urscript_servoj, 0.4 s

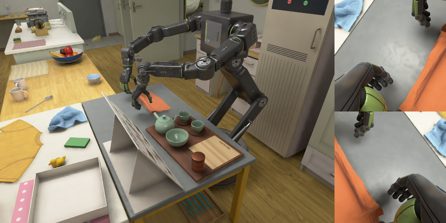R joints 77 25 -88 60 86 -64 7, 584 -135 827, -37 -7 -93, 81 47 -36, 55, tips 15 12 124, 21 83 125, 4 82 125, -12 82 122, -28 83 109. L joints 69 17 -72 58 70 -73 16, 580 80 827, -40 4 -91, -83 39 38, 55, tips 15 -13 125, 21 -82 125, 4 -83 125, -12 -82 121, -27 -83 109. Torso joints 405. Base. Camera 894 1147 1444, -33 -79 -52, -91 41 -3
servoj([1.3368, 0.4328, -1.5318, 1.0401, 1.4983, -1.1227, 0.1218]) # right
rq_move(108) # right
set_thumb([0.015, 0.012, 0.124]) # right
set_index([0.021, 0.083, 0.125]) # right
set_middle([0.004, 0.082, 0.125]) # right
set_ring([-0.012, 0.082, 0.122]) # right
set_little([-0.028, 0.083, 0.109]) # right
servoj([1.2085, 0.2921, -1.2542, 1.0043, 1.2225, -1.2771, 0.2797]) # left
rq_move(109) # left
set_thumb([0.015, -0.013, 0.125]) # left
set_index([0.021, -0.082, 0.125]) # left
set_middle([0.004, -0.083, 0.125]) # left
set_ring([-0.012, -0.082, 0.121]) # left
set_little([-0.027, -0.083, 0.109]) # left
set_torso([0.405])
set_base([0.000, 0.000, 0.0000])

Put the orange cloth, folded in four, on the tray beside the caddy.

servoj([1.2958, 0.5464, -1.4902, 1.2521, 1.5098, -1.0587, -0.0838]) # right
rq_move(114) # right
set_thumb([0.015, 0.013, 0.124]) # right
set_index([0.021, 0.080, 0.125]) # right
set_middle([0.004, 0.081, 0.126]) # right
set_ring([-0.012, 0.081, 0.122]) # right
servoj([1.1807, 0.3196, -1.2130, 1.0492, 1.2852, -1.2219, -0.0037]) # left
rq_move(113) # left
set_index([0.021, -0.081, 0.125]) # left
set_middle([0.004, -0.081, 0.126]) # left
set_base([0.000, 0.000, 0.0003])
